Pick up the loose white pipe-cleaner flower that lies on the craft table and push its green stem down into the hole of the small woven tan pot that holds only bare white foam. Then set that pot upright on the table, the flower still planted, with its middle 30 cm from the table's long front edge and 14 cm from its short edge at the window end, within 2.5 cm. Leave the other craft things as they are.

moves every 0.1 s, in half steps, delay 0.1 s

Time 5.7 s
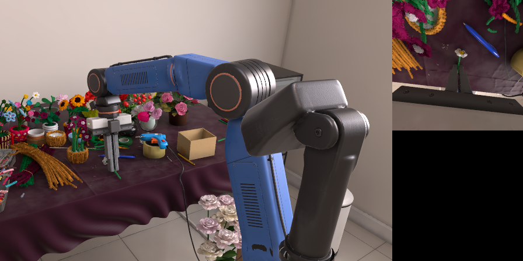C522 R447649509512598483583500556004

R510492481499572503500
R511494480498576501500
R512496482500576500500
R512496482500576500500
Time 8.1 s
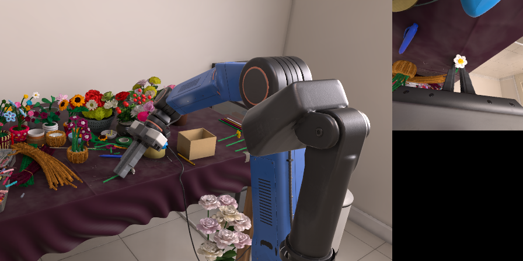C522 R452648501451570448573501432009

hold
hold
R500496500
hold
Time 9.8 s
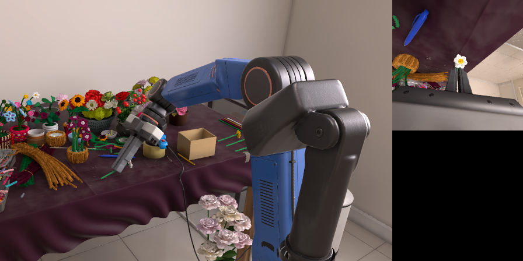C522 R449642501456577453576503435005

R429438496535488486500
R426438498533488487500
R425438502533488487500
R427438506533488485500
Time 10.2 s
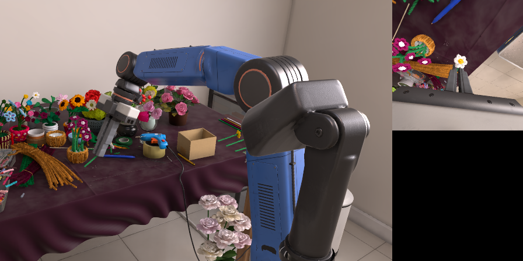C522 R435630501469591471582510443006

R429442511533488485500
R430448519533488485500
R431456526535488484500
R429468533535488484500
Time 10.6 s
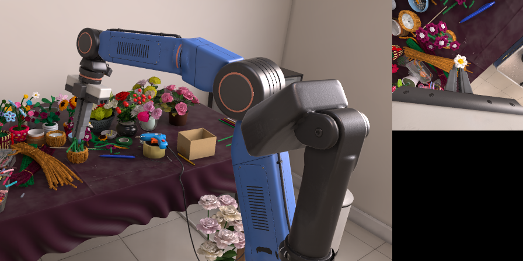C522 R419618503483598492588512454006

R430478541535488484500
R432490551535490484500
R436498560535490484500
R442506571535488484500
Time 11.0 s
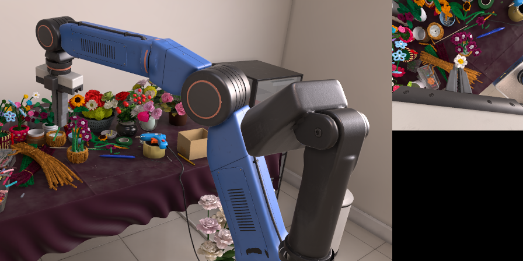C522 R404613512495599516593511464004

R449510581535488484500
R457516591535488484500
R465522594535488484500
R475526588533488485500
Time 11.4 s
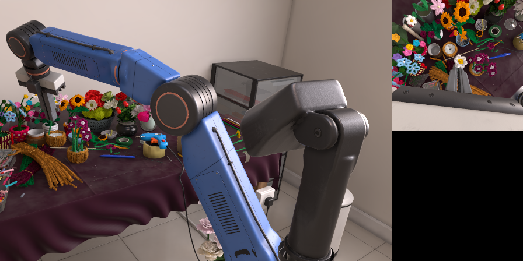C522 R393616529504592539596506475004

R485528575531488485500
R493526548524492490500
R498522522517494493500
hold
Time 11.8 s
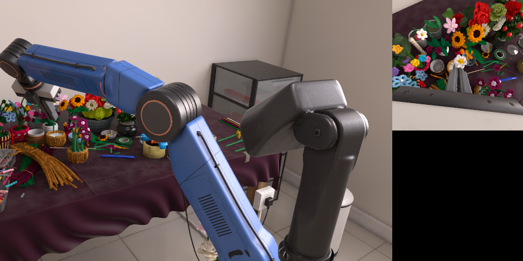C522 R388622545509581558598501483004

R503500501
hold
hold
hold
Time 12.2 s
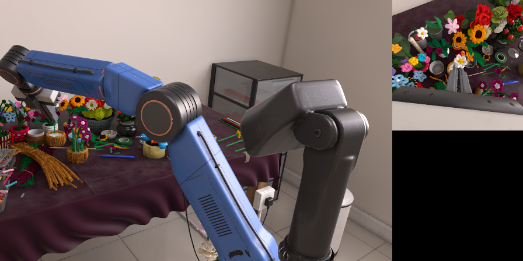C522 R388624546510579560599500484004

hold
R504496500
R505496502
hold
hold
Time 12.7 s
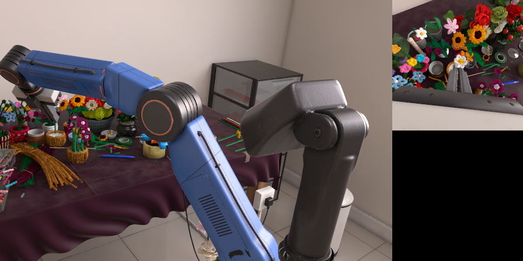C522 R389624546510579560599500484004

hold
R498508505
R494516511
R495512509
hold
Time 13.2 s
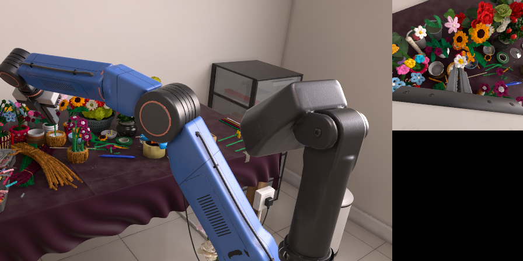C522 R388627548510579560599500484004

hold
hold
R500496500
R501498502
R501498504
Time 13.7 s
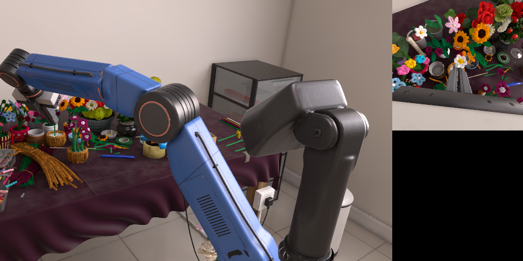C522 R387627548510579560599500484004

R502498506
R502500506
R501500504
R501500504
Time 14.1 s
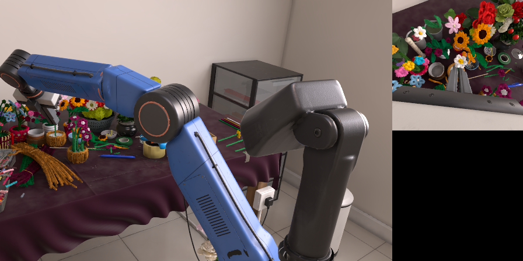C522 R387628549510579560599500484004

hold
R503500503
R503500501
R503502501
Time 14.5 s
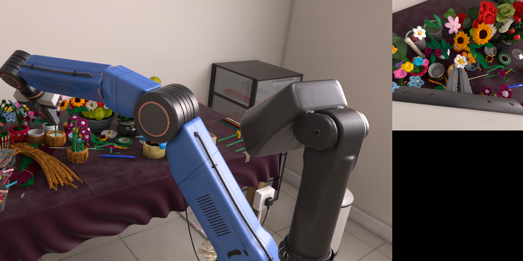C522 R388628550510579560599500484004

R502504499
R502502499
R502504499
R502506499
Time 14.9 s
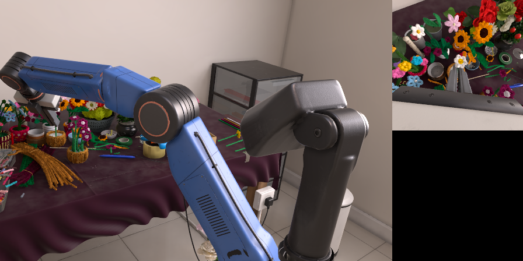C522 R388630550510579560599500484004

R502508499
R500506500
R500506500
R502508499
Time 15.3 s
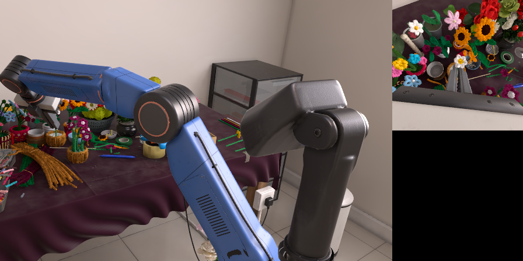C522 R387632550510579560599500484004

R502508499
R502508499
R502506499
R502506499
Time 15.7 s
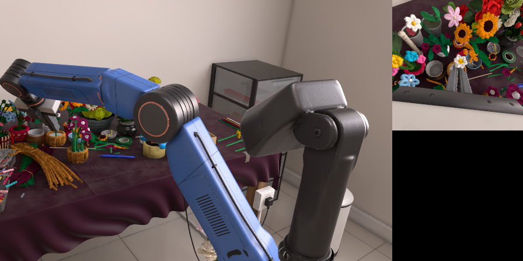C522 R388635550510579560599500484004

hold
hold
R502496499500500500500
hold
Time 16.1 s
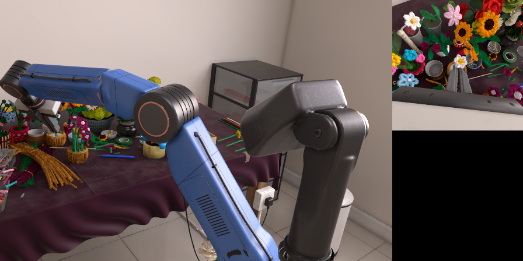C522 R387635550510579561599500484004

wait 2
R502496499500500500540
R502496499500500500540
R502496499500500500540
R502496499500500500540
R502496499500500500540
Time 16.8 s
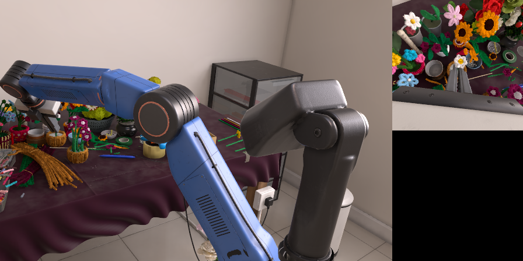C522 R388635550510579561599500484004

R502496499500500500540
R502496499500500500537
hold
hold
